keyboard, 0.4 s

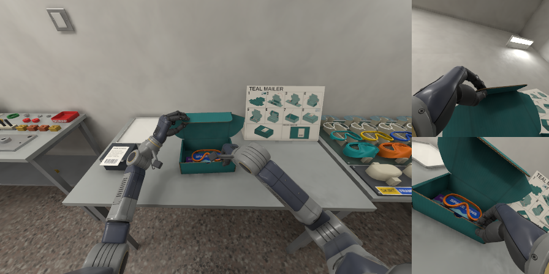R 77 470 414, -15 98 16, -5 -17 98, 0, tips 14 42 124, 22 54 125, 3 53 125, -10 43 56, -22 42 51. L -82 319 507, 79 8 60, 2 99 -15, 0, tips 20 -43 123, 23 -55 126, 9 -57 125, -10 -43 56, -22 -42 51. Base. Head -2 38. Camera 539, 0 62 78, 100 0 0

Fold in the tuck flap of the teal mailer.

R> thumb -1 -1 1 middle 0 -1 -1 L> f1 w1 i1 index 0 -1 1
